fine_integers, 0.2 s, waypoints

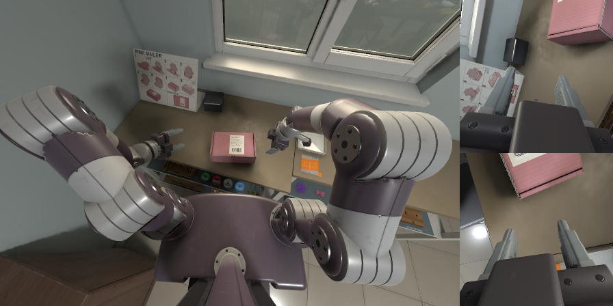R 376 -157 188, 20 15 -97, 97 -17 18, 60. L 379 240 206, 74 -46 -49, -55 1 -83, 60. Base. Camera 6 4 755, 49 2 -87, 5 -100 0
37595,-15695,18785,23551,20134,3967,5998,37857,24023,20554,-14826,19476,-13347,5971,0,0,0

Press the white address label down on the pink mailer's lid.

37273,-16685,19236,23496,20040,3904,5998,37858,23978,20580,-14810,19458,-13353,5971,3,-1,-1
